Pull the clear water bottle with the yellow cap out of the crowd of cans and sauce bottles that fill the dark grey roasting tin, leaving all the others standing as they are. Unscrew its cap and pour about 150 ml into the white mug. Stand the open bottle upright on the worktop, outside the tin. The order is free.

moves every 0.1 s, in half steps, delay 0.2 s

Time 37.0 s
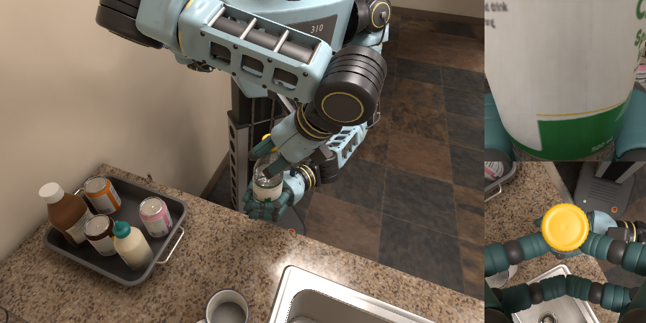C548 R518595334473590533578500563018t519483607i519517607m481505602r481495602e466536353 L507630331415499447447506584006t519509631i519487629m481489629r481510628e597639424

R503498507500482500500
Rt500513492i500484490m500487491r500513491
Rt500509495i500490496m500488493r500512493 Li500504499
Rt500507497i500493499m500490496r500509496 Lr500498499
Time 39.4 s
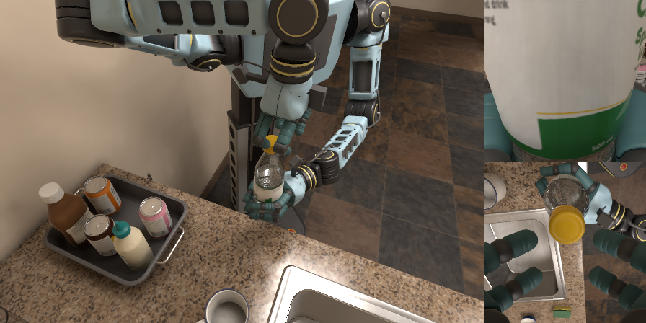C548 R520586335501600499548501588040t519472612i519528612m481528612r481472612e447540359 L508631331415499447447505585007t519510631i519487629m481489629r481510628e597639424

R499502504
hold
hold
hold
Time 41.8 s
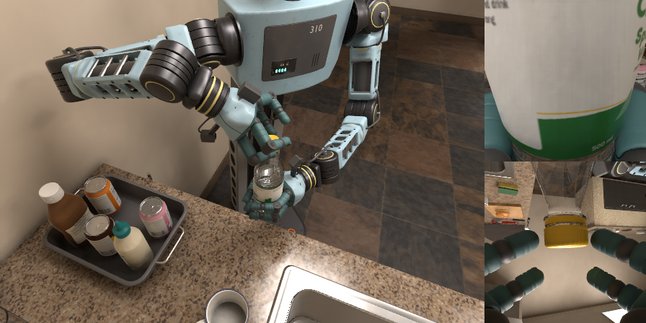C548 R521586337584554495507498600037t519473611i519526611m481526611r481474611e416581381 L507631331415499447447505585007t519510631i519487629m481489629r481510628e597639424

hold
hold
hold
hold
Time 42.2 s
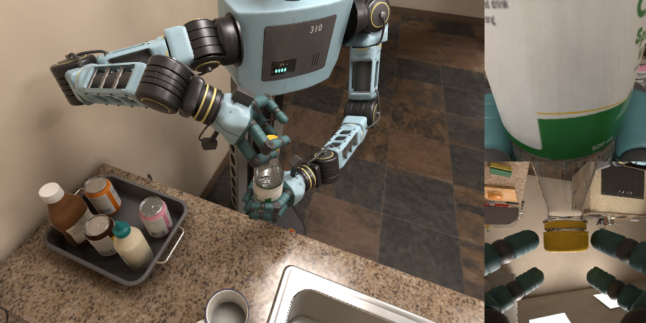C548 R521586337588547496504501600037t519473611i519526611m481526611r481474611e415584384 L507631331415499447447505585007t519510631i519487629m481489629r481510628e597639424

hold
R502500504
hold
hold
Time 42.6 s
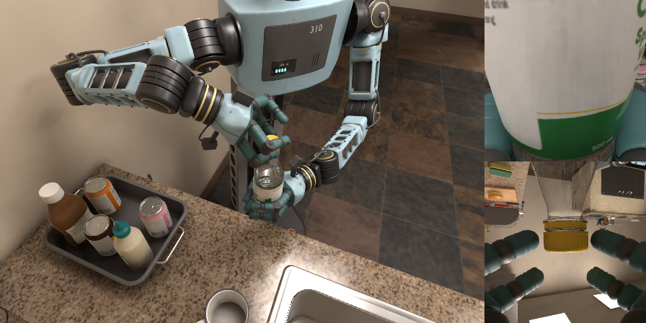C548 R521586337588547496504500600037t519473611i519526611m481526611r481474611e415584384 L507631331415499447447505585007t519510631i519487629m481489629r481510628e597639424

R502498504
hold
hold
Rt500510498i500490498m500491498r500510498
Rm500490498
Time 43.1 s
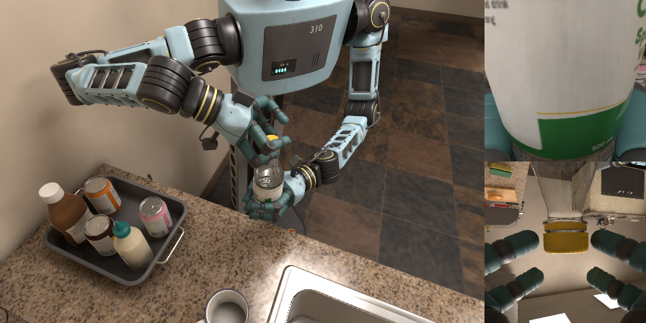C548 R522586337588547496504500600037t519473611i519526611m481526611r481474611e415584383 L507631331415499447447505585007t519510631i519487629m481489629r481510628e597639424

hold
Rt500500499i500499498m500494499r500506499
Rm500495500r500505500
Rm500495500r500505500
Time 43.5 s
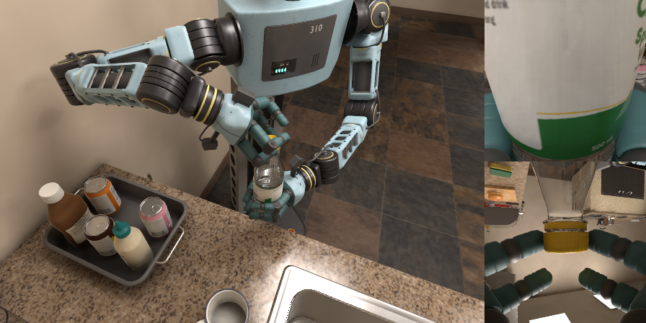C548 R522586337588547496504500600026t519480611i519522611m481518609r481482610e415584383 L507631331415499447447505585007t519510631i519487629m481489629r481510628e597639424

Rt500505497i500493496m500496497r500504497
Rt500512492i500483489m500488490r500512490
Rt500517487i500476480m500482482r500518482
Rt500518486i500474478m500483483r500517483
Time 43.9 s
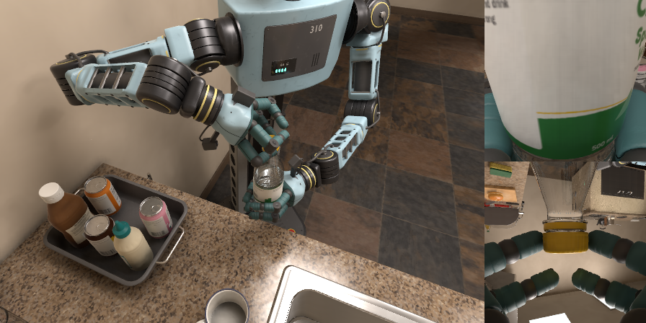C548 R522586337588547496504500600027t519479610i519522610m481513609r481487609e415584383 L507631331415499447447505585007t519510631i519487629m481489629r481510628e597639424

R501496503t500518487i500474478m500488490r500512490
R501496503500500500500m500489492r500511492
hold
Rm500488491r500512491
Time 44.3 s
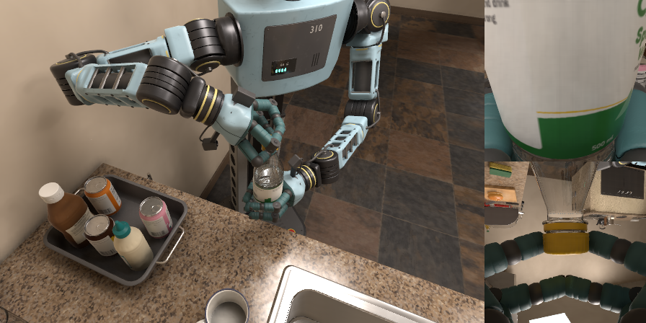C548 R522586337588547496504500600023t519481608i519521609m481505601r481495601e415584383 L507630331415499447447505585007t519510631i519487629m481489629r481510628e597639423

R499498504500500500500
hold
hold
hold
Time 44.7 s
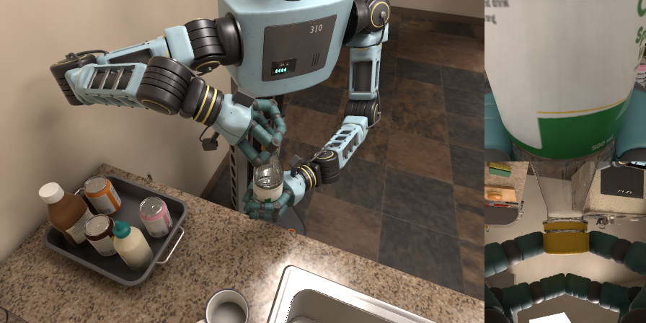C548 R522586337588547496504500600023t519481608i519521609m481505603r481495603e415584383 L507630331415499447447505585007t519510631i519487629m481489629r481510628e597638423

hold
R502496504
hold
hold
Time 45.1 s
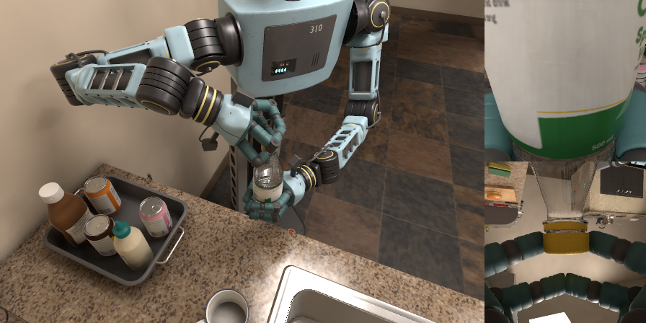C548 R521586337588547497504500600023t519481608i519521609m481505604r481495604e415584383 L507631331415499447447505585007t519510631i519487629m481489629r481510628e597638423

hold
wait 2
R499496504
hold
hold
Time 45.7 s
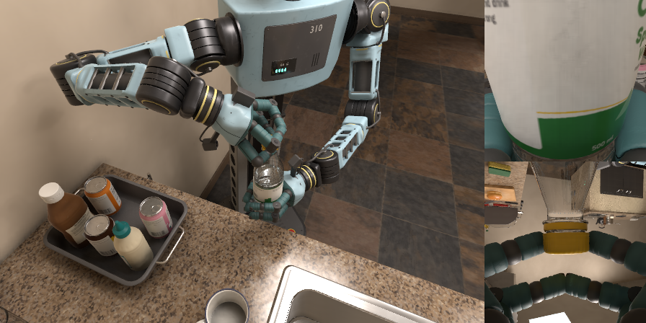C548 R522586337588547497504500600023t519481608i519521609m481505604r481495604e415584383 L507630331415499447447505585007t519510631i519487629m481489629r481510628e597638423

hold
R499496504499494502500
R501496506500488500500
R501496506500484500500
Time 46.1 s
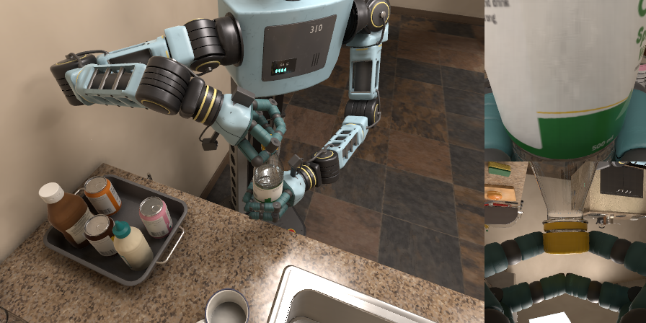C548 R522586337588547497504500600023t519481608i519521609m481505604r481495604e415584383 L507630331415499447447505585007t519510631i519487629m481489629r481510628e598638423

R501496506500484500500
R501496506499484502500t500517488i500474476m500488488r500512488
R501496506499484502500
R500496507499482502500
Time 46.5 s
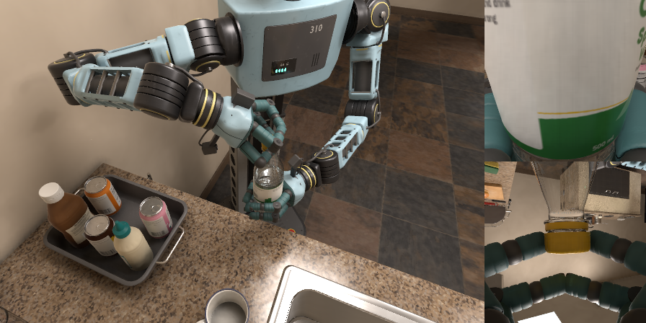C548 R522586338589546505495500600023t519482608i519521610m481505603r481495604e416582382 L507630331415499447447505585007t519510631i519487629m481489629r481510628e598638423

R500496507500482500500
R500496507499482502500t500515490i500473474
R501496506499482502500
R500496507499482502500i500472472m500488489
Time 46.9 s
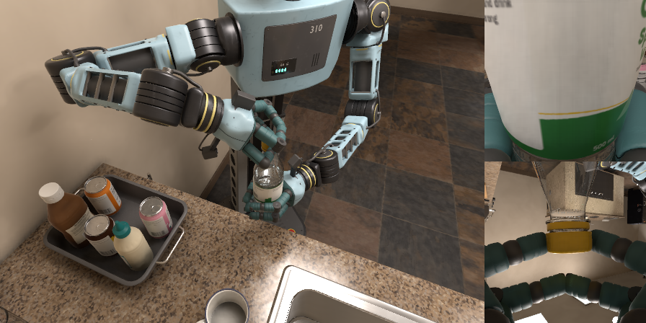C548 R522586338588546514484500599023t519483607i519522611m481505603r481495603e417579379 L507630331415499447447505584007t519510631i519487629m481489629r481510628e598639423

R501496506500484500500
R499496504499488502500
R499496504
hold
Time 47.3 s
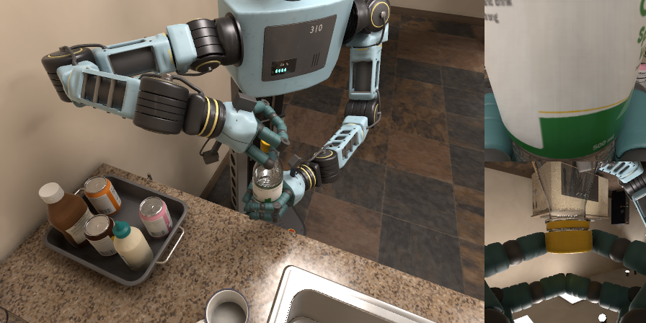C548 R522586339586546522475500597022t519483607i519521611m481505603r481495603e418576376 L507631331415500447447506584007t519510631i519487629m481489629r481510628e598638423

hold
R499496504500494500500
R499496504500488500500t500514492
R499496504499482502500
